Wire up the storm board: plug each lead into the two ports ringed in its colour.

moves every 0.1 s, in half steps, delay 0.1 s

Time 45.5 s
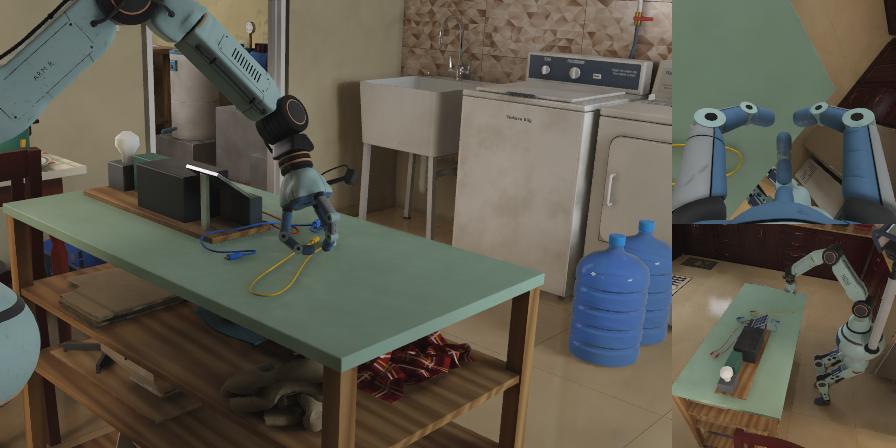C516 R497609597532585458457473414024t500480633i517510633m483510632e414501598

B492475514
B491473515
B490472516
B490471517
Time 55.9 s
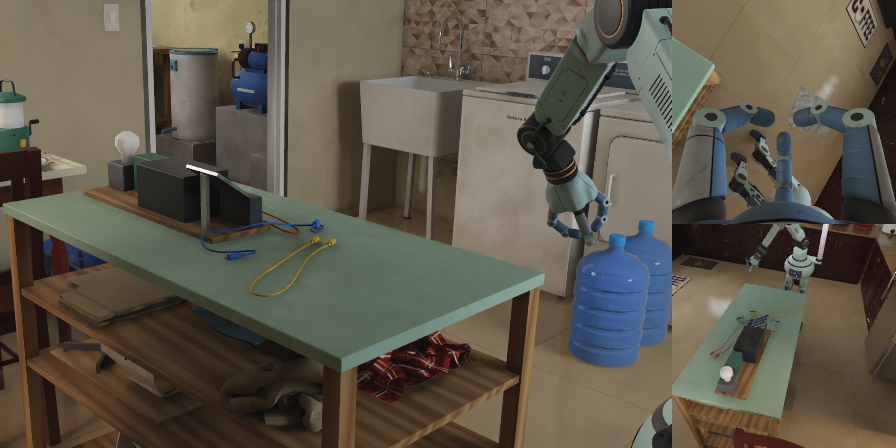C516 R625609630548585522574473439024t500480633i517510633m483510632e606501550

B501460529
B501459529
B501459529
B501458530
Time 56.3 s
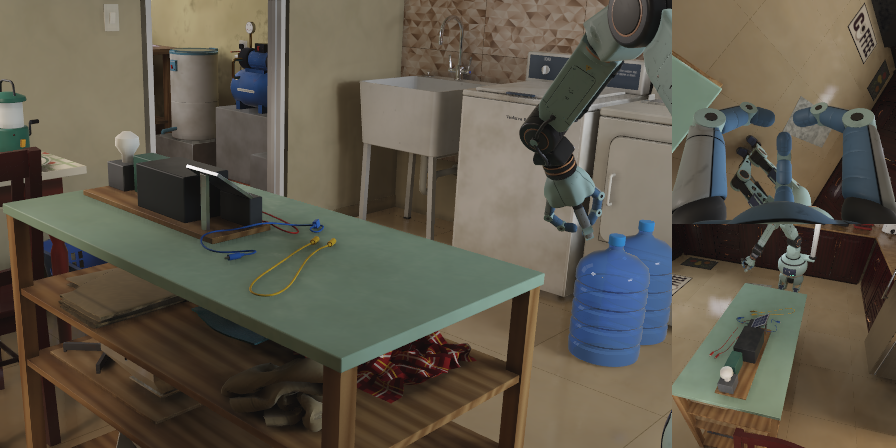C516 R626609641546585526580473446024t500480633i517510633m483510632e614501559

B501459529
B501459529
B501459529
B501460529
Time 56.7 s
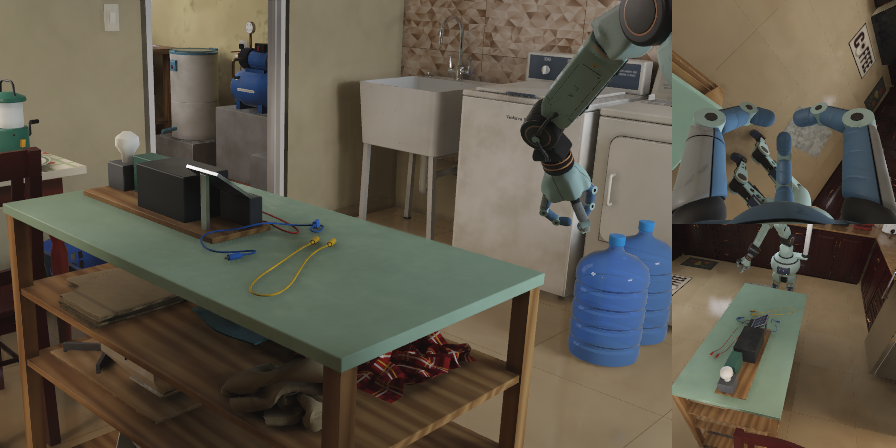C516 R626609654543585531585473454024t500480633i517510633m483510632e622501570

B501460529
B501460529
B501460529
B501460528
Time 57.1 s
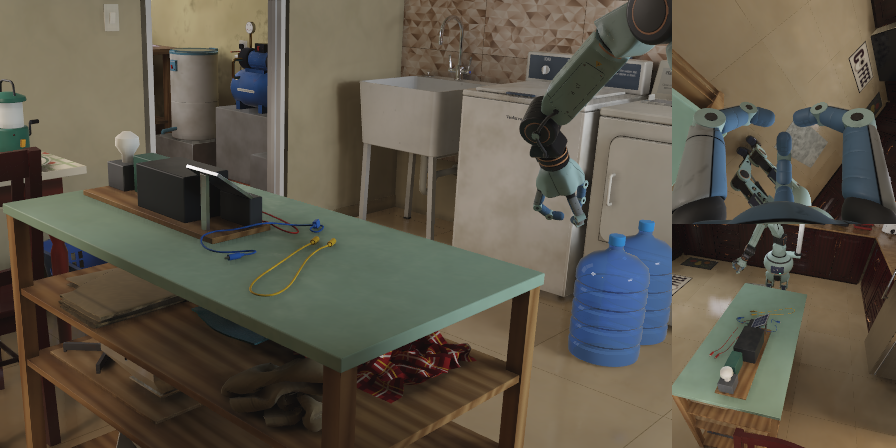C516 R626609665540585534589473462024t500480633i517510633m483510632e629501581

B501460528
B501459529
B501460529
B502460529
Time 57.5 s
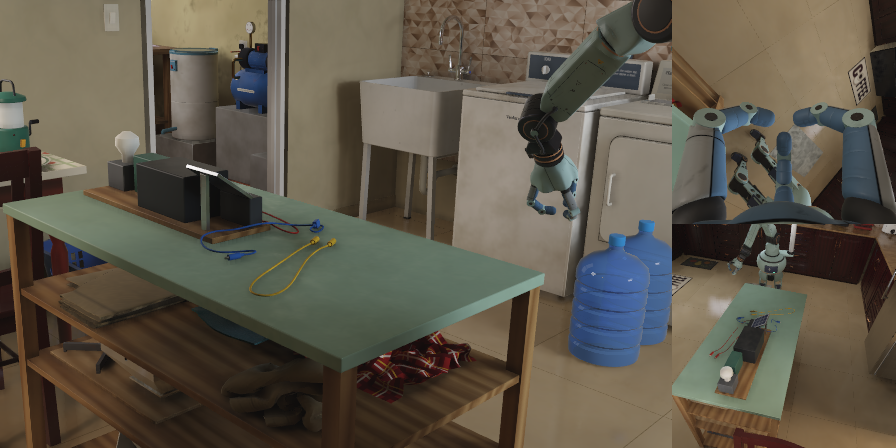C516 R624609675538585537591473469024t500480633i517510633m483510632e635501593

B501462527
B501462527
B501462527
B501463527
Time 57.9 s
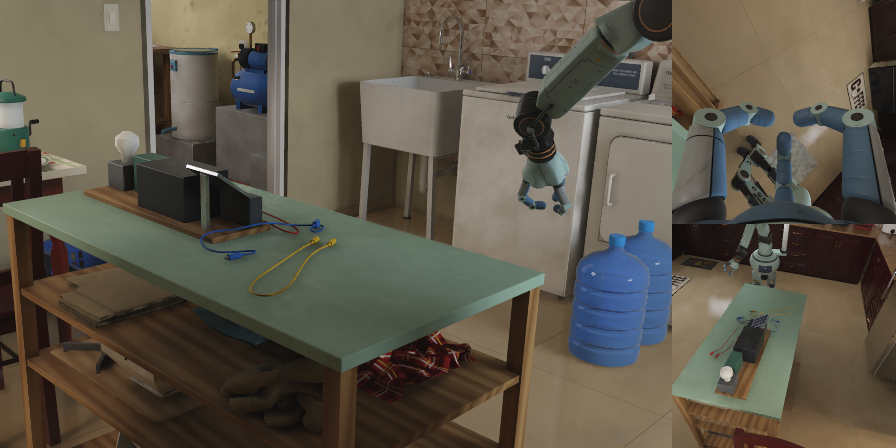C516 R621609687534585541594473478024t500480633i517510633m483510632e639501605

B501463526
B501463526
B501463527
B501465526
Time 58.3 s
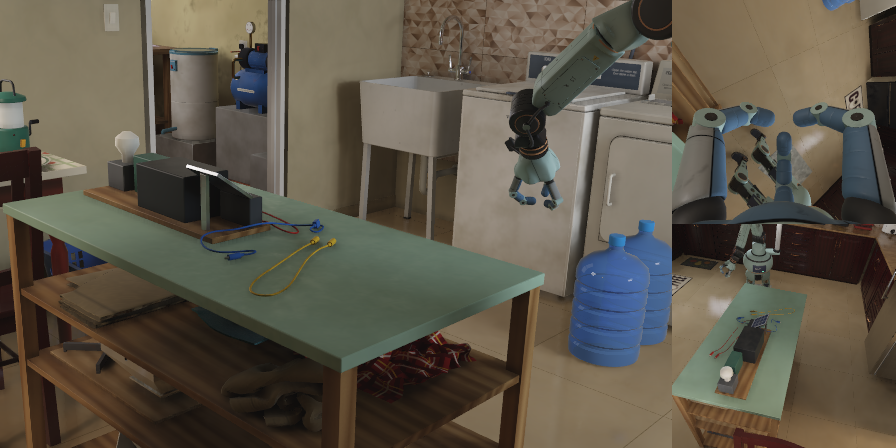C516 R618609696530585544595473486024t500480633i517510633m483510632e643501616

B501465525
B500465524
B500467524
B501467524
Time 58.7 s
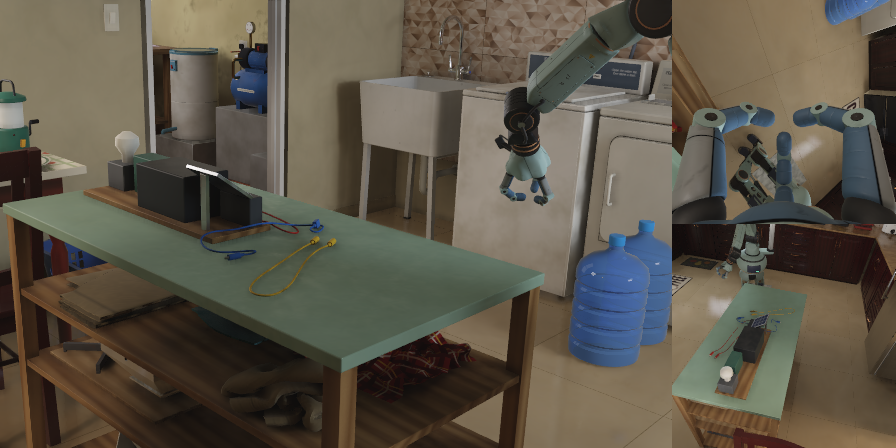C516 R615609704527585545596473492024t500480633i517510633m483510632e645501628

B501468523
B501468523
B501469522
B500470521
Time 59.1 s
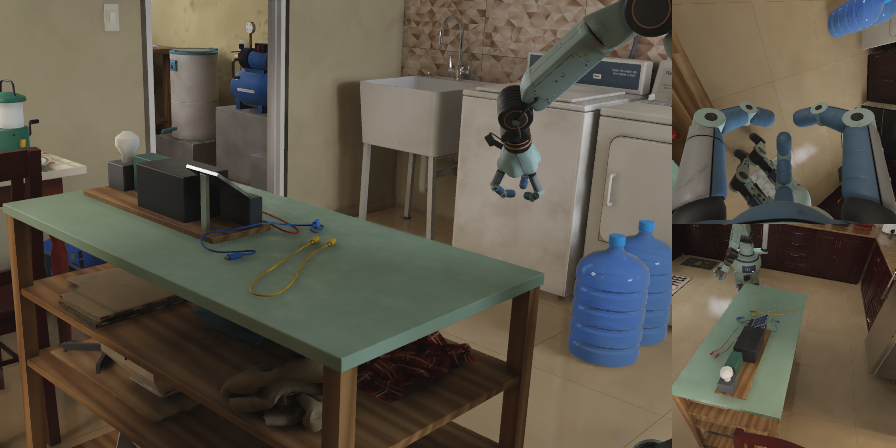C516 R610609713523585548596473500024t500480633i517510633m483510632e646501638

B500471521
B501471521
B501472520
B500473519
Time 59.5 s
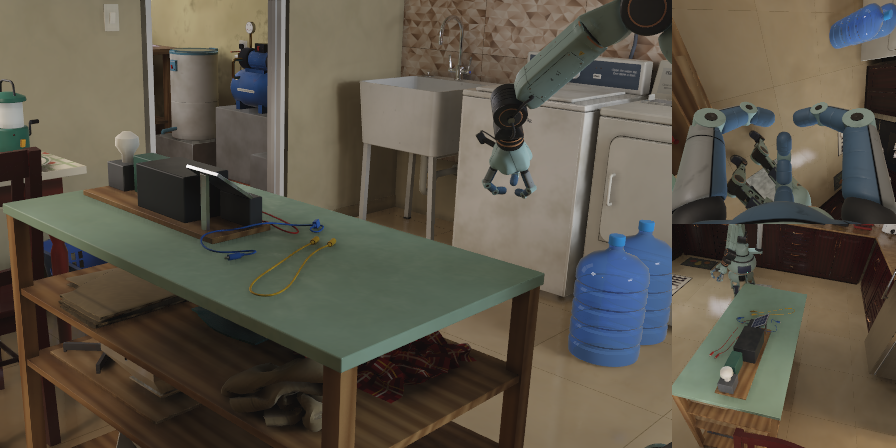C516 R606609719521585549596473505024t500480633i517510633m483510632e647501647

B500474519
B500475518
B501476517
B501477516
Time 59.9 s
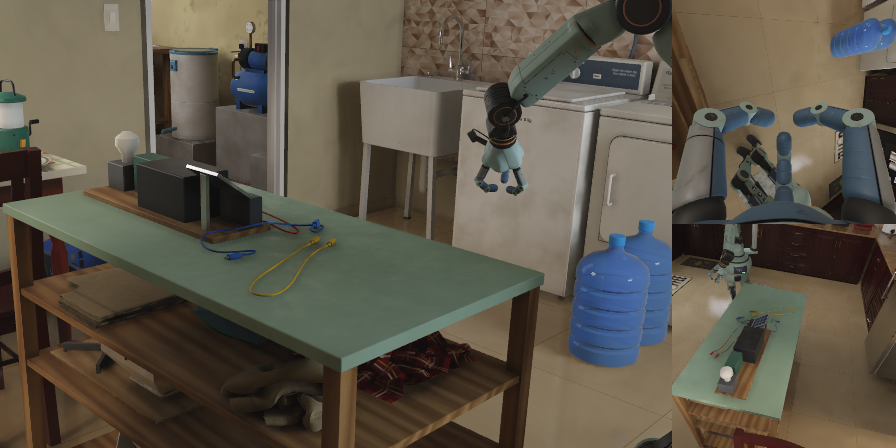C516 R602609726517585550596473512024t500480633i517510633m483510632e647501656

B500477516
B500479515
B500480515
B500481514
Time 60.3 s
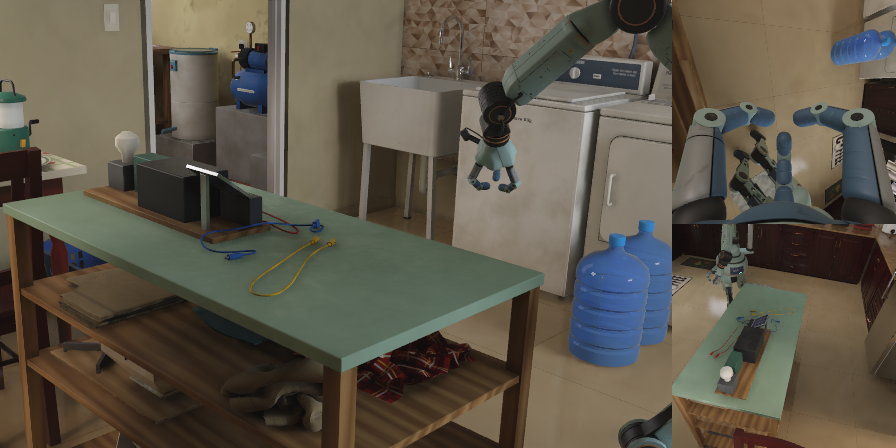C516 R598609731515585551595473516024t500480633i517510633m483510632e647501663

B500482513
B501483512
B501484511
B500485510
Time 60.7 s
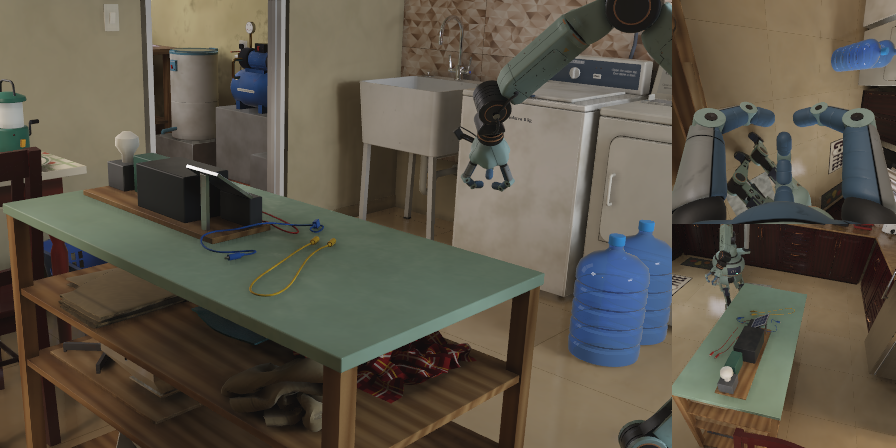C516 R595609734513585551594473520024t500480633i517510633m483510632e646501669

B500486510
B500487509
B500489508
B500490508
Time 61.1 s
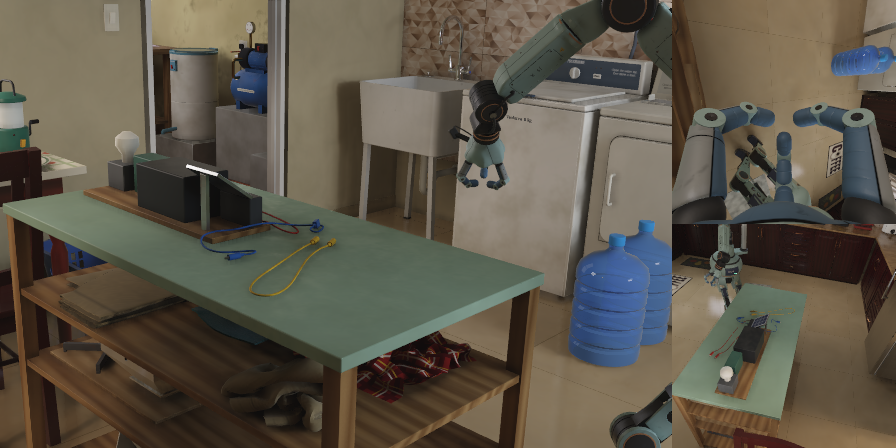C516 R592609737512585552594473523024t500480633i517510633m483510632e645501673

B500491507
B500492506
B500493505
B500494504
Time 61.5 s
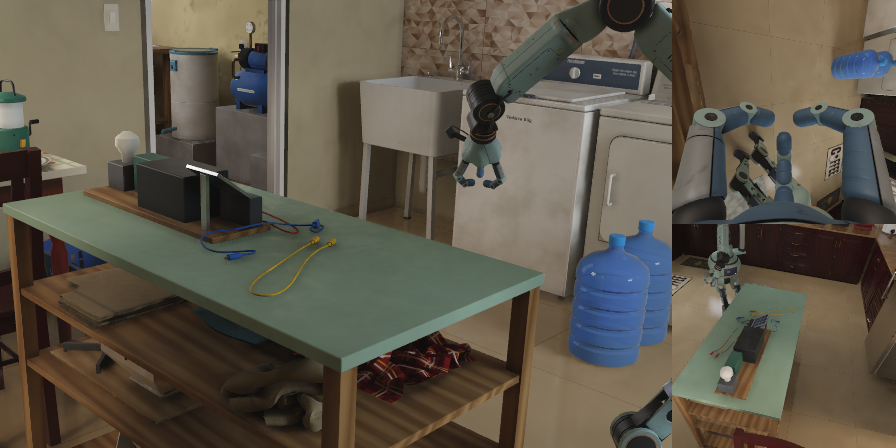C516 R590609739510585552593473525024t500480633i517510633m483510632e645501676

B500495503
B500497502
hold
B500499501
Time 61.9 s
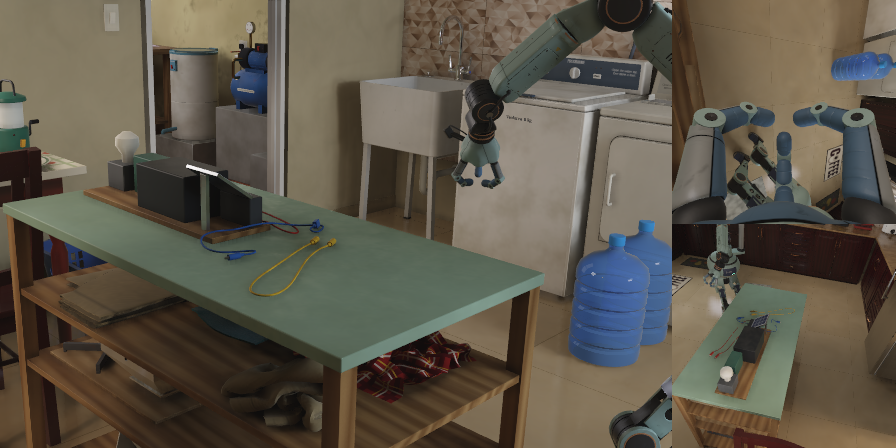C516 R590609740510585552593473525024t500480633i517510633m483510632e644501678

hold
B501498501
B501496502
B502494504
